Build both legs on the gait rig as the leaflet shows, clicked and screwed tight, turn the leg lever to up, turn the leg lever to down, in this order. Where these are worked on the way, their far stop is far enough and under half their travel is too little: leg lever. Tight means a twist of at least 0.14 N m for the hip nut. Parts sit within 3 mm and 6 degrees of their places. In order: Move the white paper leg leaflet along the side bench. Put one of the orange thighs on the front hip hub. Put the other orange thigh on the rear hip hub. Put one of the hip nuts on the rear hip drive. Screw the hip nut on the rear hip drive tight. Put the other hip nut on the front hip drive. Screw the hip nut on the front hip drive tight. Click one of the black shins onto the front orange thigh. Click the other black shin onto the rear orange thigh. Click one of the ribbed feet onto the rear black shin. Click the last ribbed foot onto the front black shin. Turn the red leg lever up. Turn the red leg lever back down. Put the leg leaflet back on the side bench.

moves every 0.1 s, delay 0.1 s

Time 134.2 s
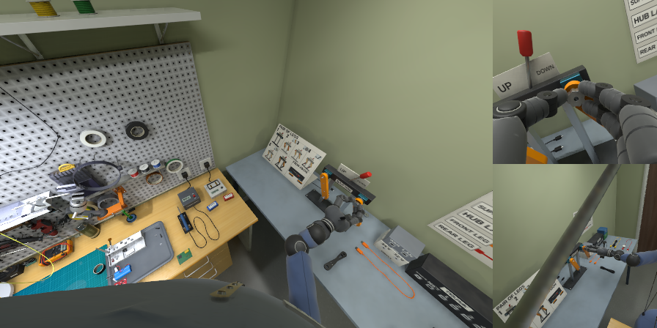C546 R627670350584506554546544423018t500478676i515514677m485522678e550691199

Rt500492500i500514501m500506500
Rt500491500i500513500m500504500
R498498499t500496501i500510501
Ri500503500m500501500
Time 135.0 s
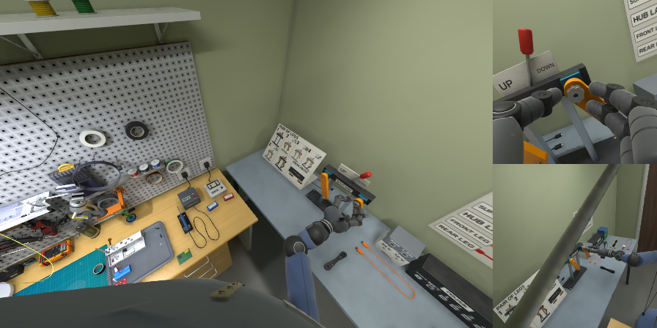C546 R624671348584506554546544423035t500470677i515528678m485528678e551691196

R479499485496499498500e503498486
R483498488491498497500e495497487
R489499491485497496500e495497489
R494499493483496495500e500498491
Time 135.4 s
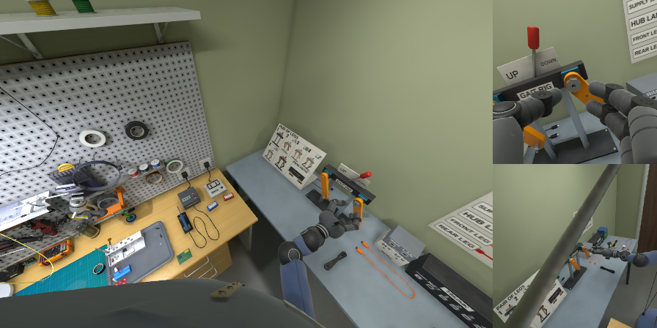C546 R617671343583510555550532419035t500470677i515528678m485528678e550690191

R496500493482495494500
R498501492482494495500
R500501492482494495500
R502502492482494495500
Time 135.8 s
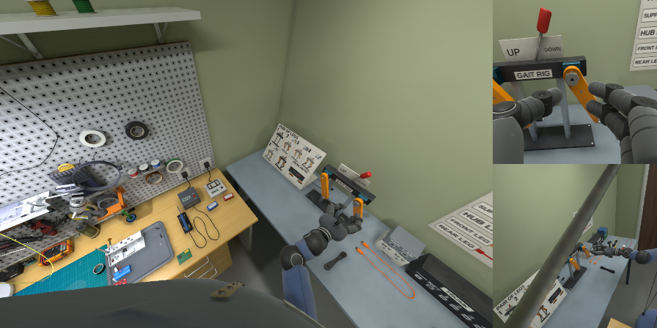C546 R617672340580517558557510418035t500470677i515528678m485528678e551689188

R503501492483494496500
R504502493483493496500
R506502493483493496500
R507503492483493496500e517499494
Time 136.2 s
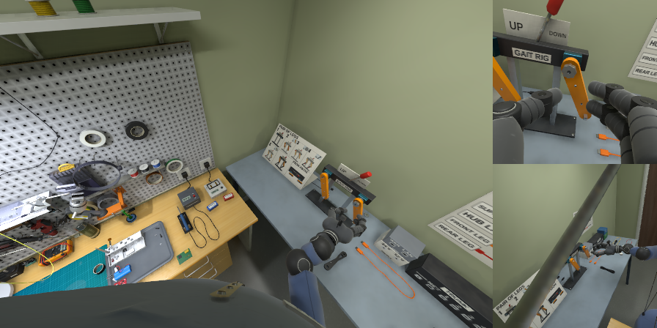C546 R619674337575528560565483426035t500470677i515528678m485528678e556688185

R508503492483492497500
R509503492483492497500
R510504492483491497500
R511504492483491497500
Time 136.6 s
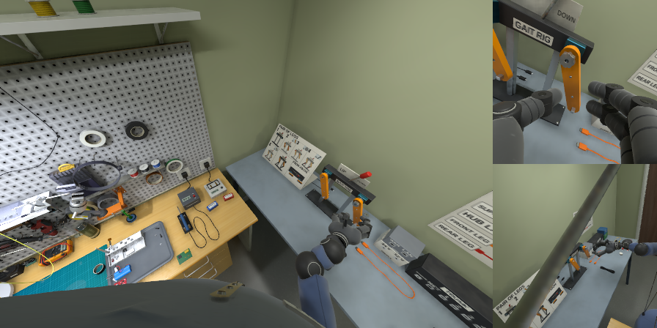C546 R622676334570537560571465439035t500470677i515528678m485528678e561688183

R512504492484491497500
R512504493484491497500
R513503493484491497500
R513504493484490497500
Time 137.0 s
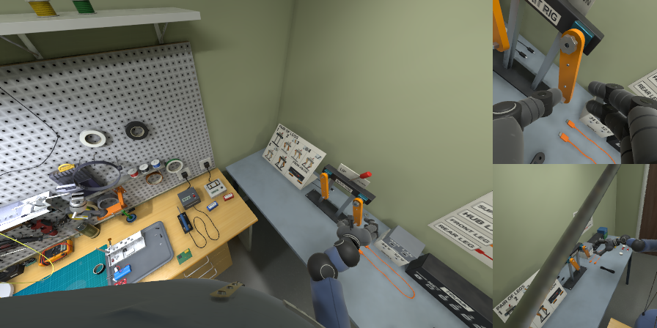C546 R628678331564548560576449459035t500470677i515528678m485528678e568688182

R514504492484490497500
R515504493484490497500e526498502
R515504493484489497500e528498503
R515505494484489496500e529497502
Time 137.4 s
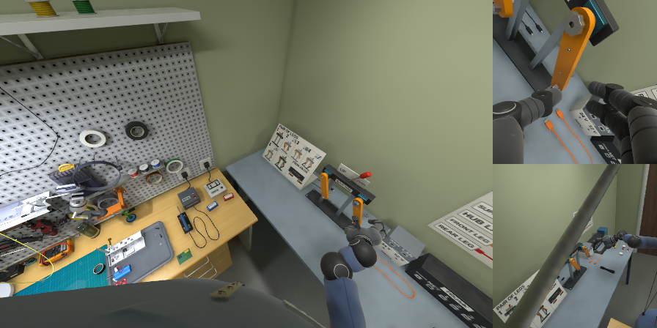C546 R635681328557559556577437487035t500470677i515528678m485528678e580687183

R516505494485489496500e528496503
R517505495485489497500e530495503
R515504495486490497500e529494503
R508501497492494498500e520495501
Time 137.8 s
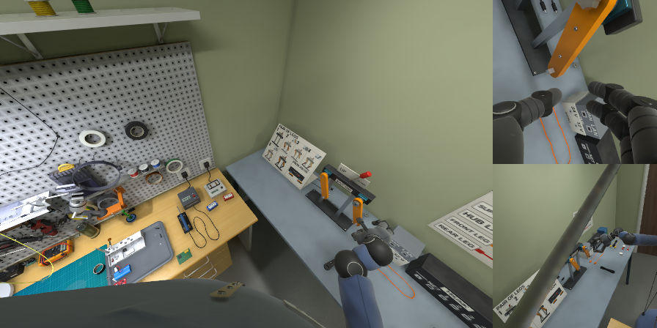C546 R642684326552568552573433513035t500470677i515528678m485528678e591685184

Re509498500
hold
R498497500500500500500
hold
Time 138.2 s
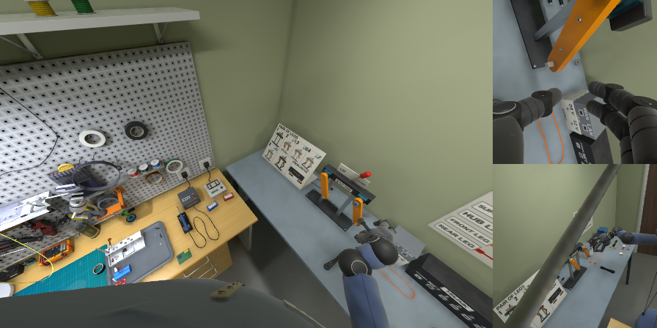C546 R643684326552569551573433516035t500470677i515528678m485528678e593684185

hold
hold
hold
R497497500
hold
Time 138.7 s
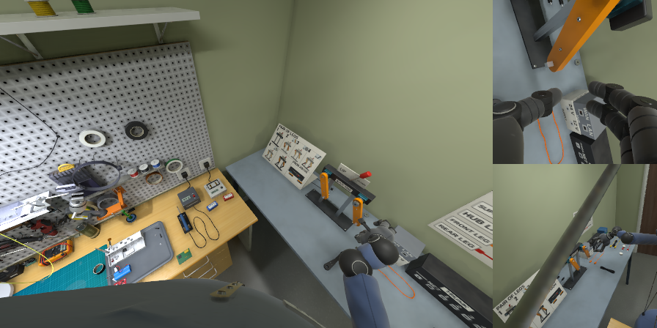C546 R643685326552569551573433516035t500470677i515528678m485528678e593684185

R497497500
hold
hold
R499498500499499500500
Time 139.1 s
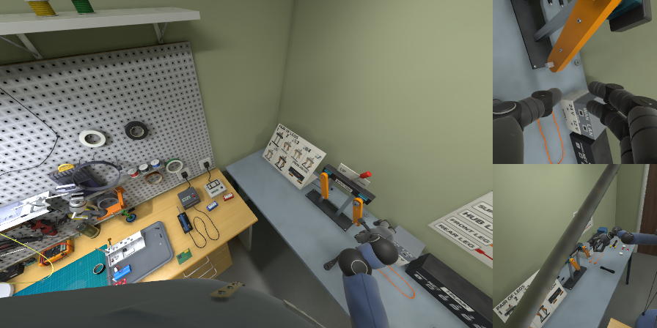C546 R643684326552569551573433516035t500470677i515528678m485528678e593685185

R505500499494495498500
R512503498489491496500
R516504498486488496500
R517504499486487496500e509496497
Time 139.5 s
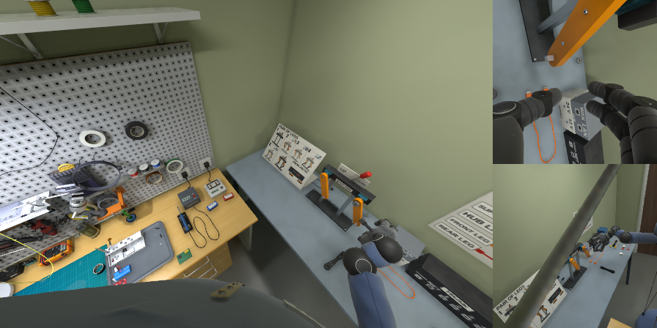C546 R647686326549573548567433533035t500470677i515528678m485528678e603682185

R516503500486487496500e485505503
R515503500486487496500e471512511
R514502502487486496500
R514503504488487496500
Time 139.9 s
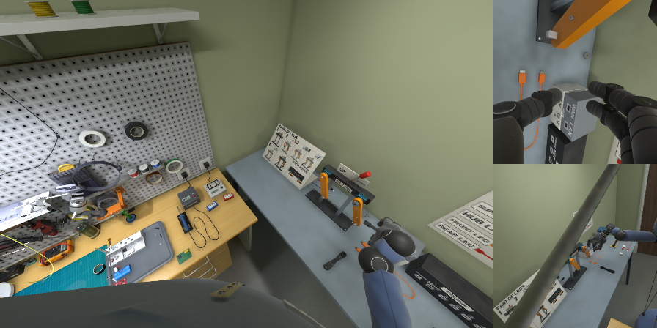C546 R655689326545579541554439558035t500470677i515528678m485528678e599683187

R514504507488487496500
R516504508488486496500
R516505509488486497500
R515504512488486497500
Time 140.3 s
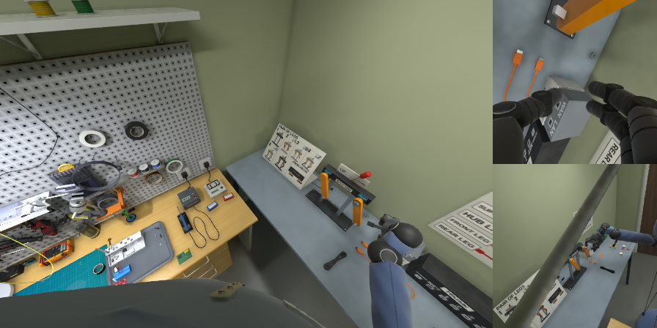C546 R661692328542583536540447575035t500470677i515528678m485528678e597685194

R516504514488486497500
R516504516489485497500
R515504518489485498500
R514505520489485498500
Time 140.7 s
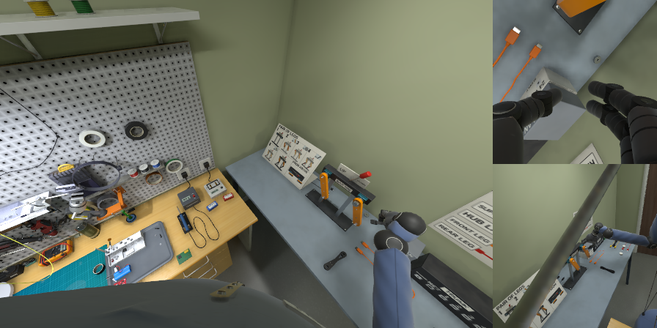C546 R668695334538587530520460589035t500470677i515528678m485528678e597687205

R516505522489485499500
R515506524489484500500
R514506526490484500500
R513506527490484501500
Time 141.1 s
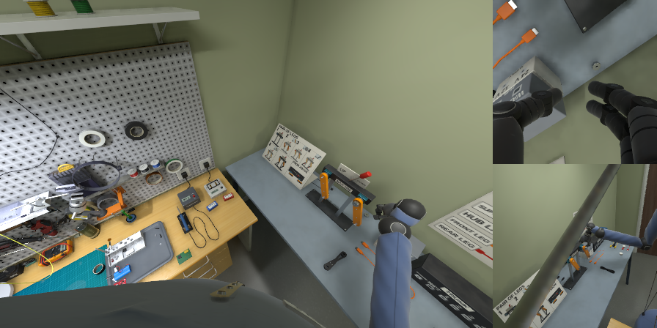C546 R674698344533591524498476597035t500470677i515528678m485528678e600687220

R513507529490484502500
R513508529490484503500
R512510528491484503500
R511511527491485504500
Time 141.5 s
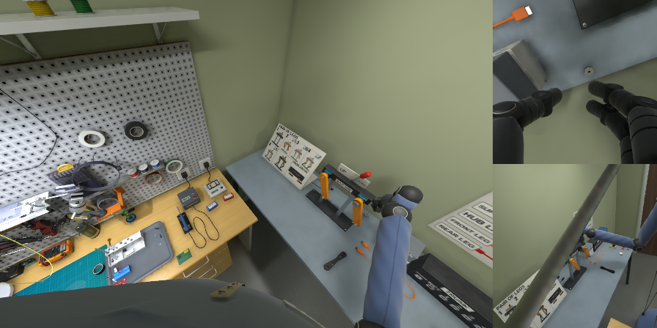C546 R681703357524596516473491596035t500470677i515528678m485528678e602684243

R509513525492485505500
R508513522492485506500
R506514518493485507500
R505514513494487507500
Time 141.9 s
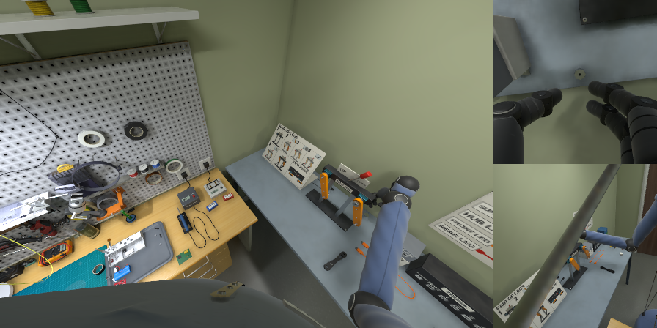C546 R684709366514599508455499590035t500470677i515528678m485528678e603680255

R502513508495489506500
R501510504496492504500
R500504501498496502500
R499500499
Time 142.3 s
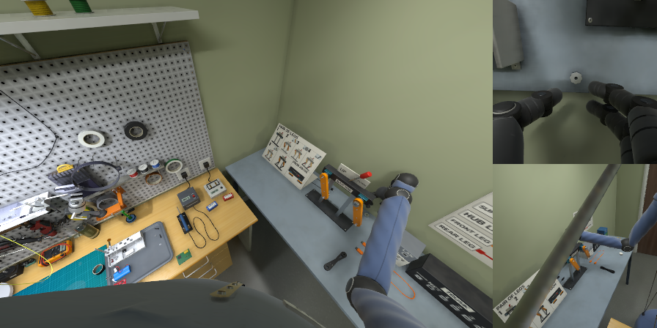C546 R685715369505600503443501582035t500470677i515528678m485528678e603677266

R498498498500500500500
hold
R499499499
R499504499
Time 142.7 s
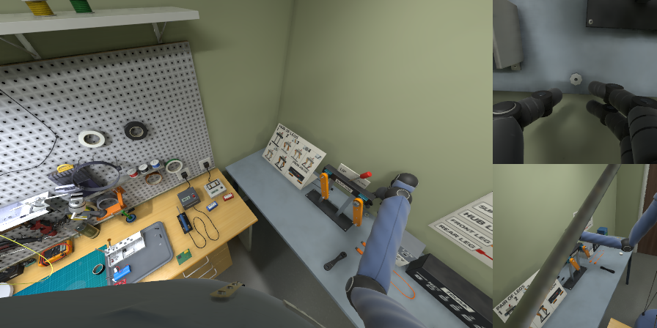C546 R684715369504600502443501582035t500470677i515528678m485528678e603676266

R498508499
R498511499501500500500
R498510499
R498506499
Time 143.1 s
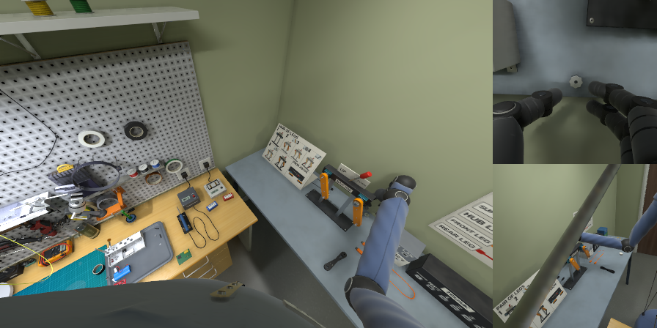C546 R684719369504600503443500582035t500470677i515528678m485528678e602677266

hold
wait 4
R500498499
hold
hold
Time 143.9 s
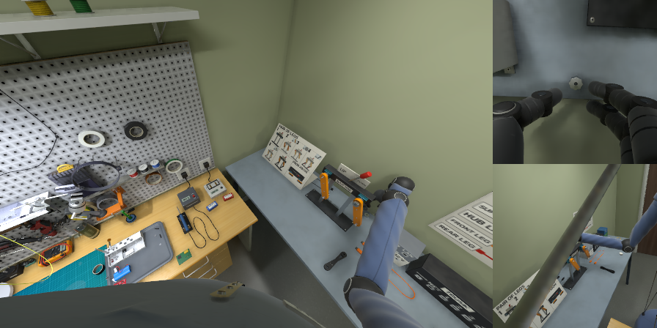C546 R684720368504600503443500582035t500470677i515528678m485528678e602677266

hold
R498508500
R498517499
R498521499
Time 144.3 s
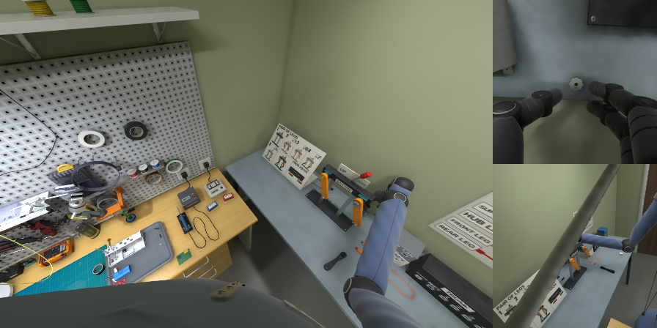C546 R684724368504600503443500582035t500470677i515528678m485528678e601678265

R499518499
R499516500
R499513499
R499510499
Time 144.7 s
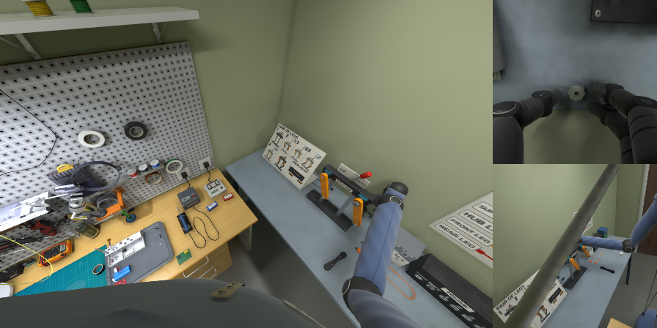C546 R684732368504600503443500582035t500470677i515528678m485528678e600678265

R499507499
hold
hold
hold
R499500500
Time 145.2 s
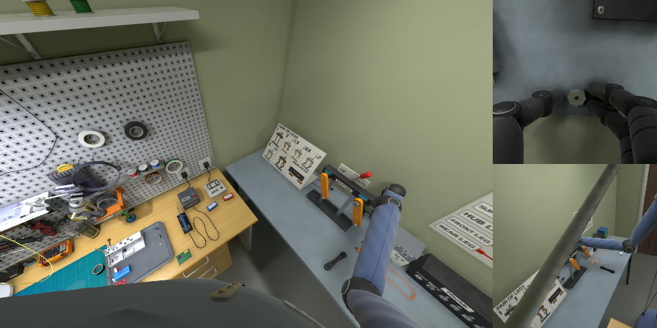C546 R684734369504600503443500582035t500470677i515528678m485528678e600678265

Ri500500501
R499501499
Ri500501501
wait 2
Rt500508500i500492500m500492500
Rt500506498i500496499m500496499
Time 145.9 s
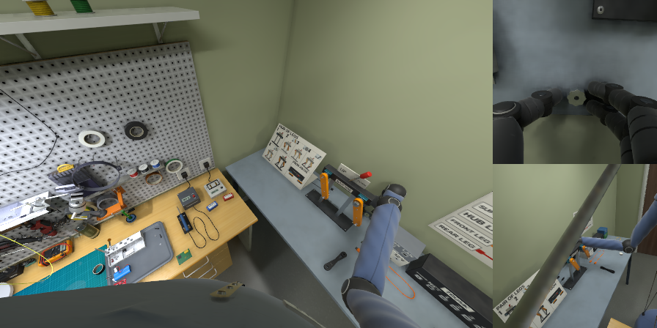C546 R684734369504600503443499582035t500470677i515528678m485528678e600678265

Rt500518494i500486496m500487496
Rt500527488i500478492m500478492
R499496499t500527488i500478492m500478492
R499488499m500479492
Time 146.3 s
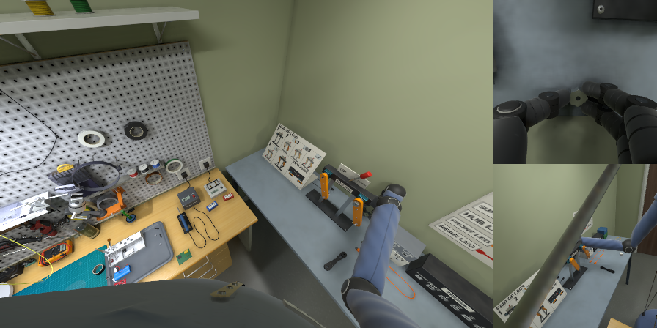C546 R684735368504600503443500582014t500483673i515518675m485519676e600678265

R499479499501499499500t500523489i500481493
R499471499502499497500m500479492
R498465497504499494500
R498461493508498489500
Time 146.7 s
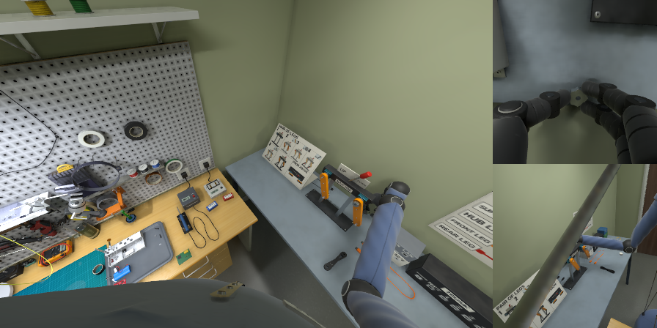C546 R684726368507600506442500581013t500483673i515518676m485519676e599679264

R498462489511498486500
R498464486511498485500
R497467484511498485500
R497469482512497485500t500522490i500482493m500480492
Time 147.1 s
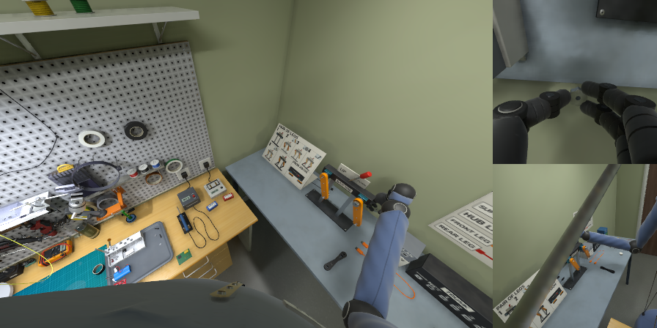C546 R685711364525595520440499580013t500483674i515518676m485519677e597684250

R496471481512497485500
R495472480511497484500e496507449
R494473479511497484500e500504444
R492474478511497484500e504500439
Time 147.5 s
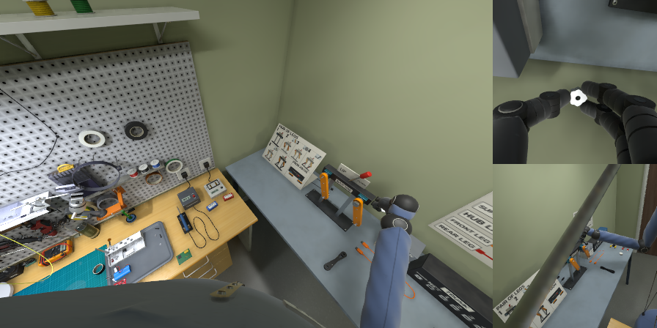C546 R683697356545581538436500577013t500483674i515518676m485519677e596688223

R490475477512497484500t500521491i500483494m500482493
R488475476512497484500t500520491
R485475475511497484500
R481475475510496483500t500519491i500484494m500483493
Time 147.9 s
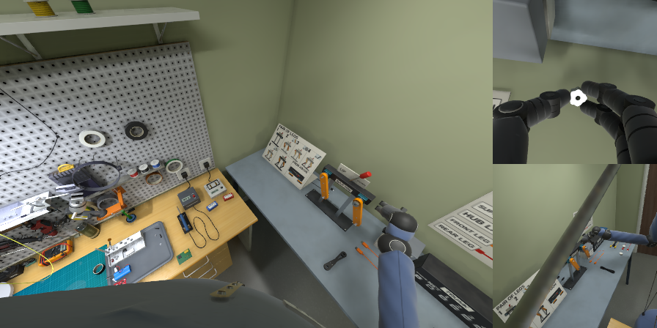C546 R680687347559562552433502574013t500483674i515518677m485519677e603684196

R474475473510496483500t500518492i500485494e501487444
R467475472509496483500m500484494e484493452
R460476473507496482500t500517492i500486494e472497460
R456480477505497483500
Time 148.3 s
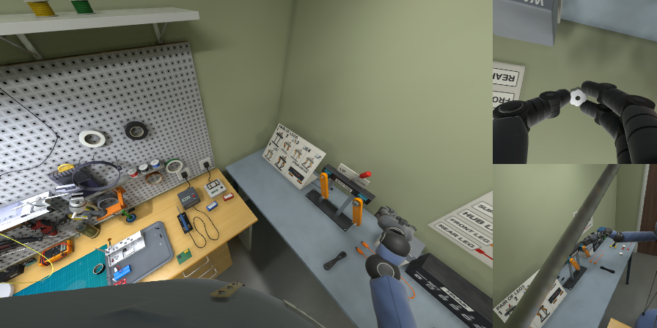C546 R669677338566543561429508570013t500483674i515518677m485519677e602680180

R451484481503498484500m500485494
R448487486501500484500
R446490492499501485500
R444493498498503485500
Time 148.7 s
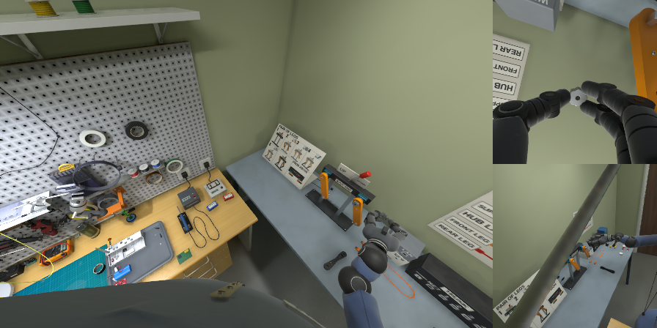C546 R650671331572526565430521569013t500483674i515518676m485519677e585682171

R445497503497505485500
R446500507495507485500
R453502510494509485500e450508532
R461502512493512486500e477509539
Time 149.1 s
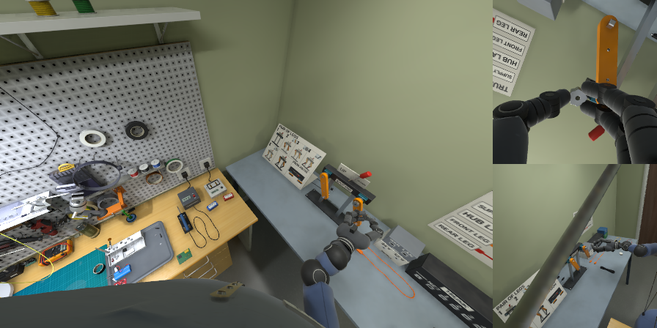C546 R629669332580514559441538571013t500483674i515518676m485519677e558686176

R472503512493512487500e497510543
R483503511493512488500e496509543
R491502508494511491500e491507537
R495500505495510493500e494505532
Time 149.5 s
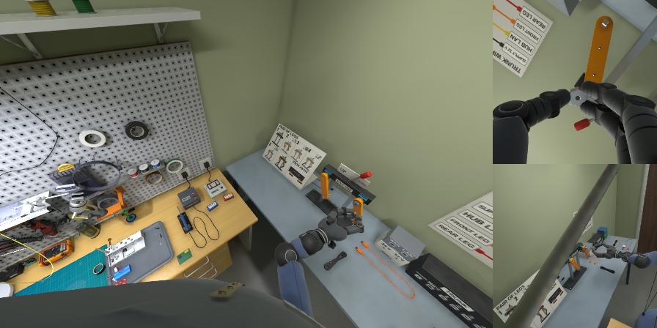C546 R619670336590503543463555575013t500483674i515518676m485519677e550690195

R498499502496507496500e500503522
hold
hold
hold
